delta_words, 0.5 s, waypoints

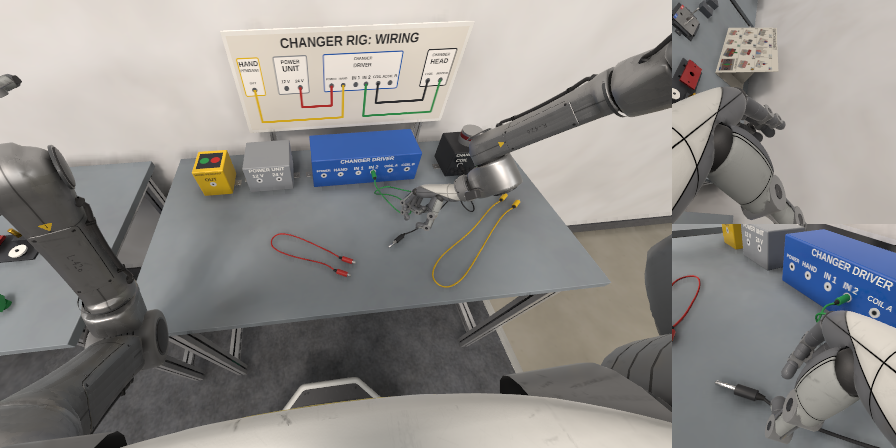R 211 585 444, -34 88 -34, -66 4 75, 11, tips 17 31 122, 18 70 124, 7 47 80, -11 43 71. L -508 186 369, -6 -5 100, 95 -31 4, 104, tips 9 10 133, 25 -112 135, 7 -113 135, -11 -113 131. Base. Head -7 53. Camera 627, 0 80 60, 100 0 0

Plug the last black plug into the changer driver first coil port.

R left 27 down 32 near 25 open 2t500498500i499502500m500500501r500500498 L right 0 B500500500
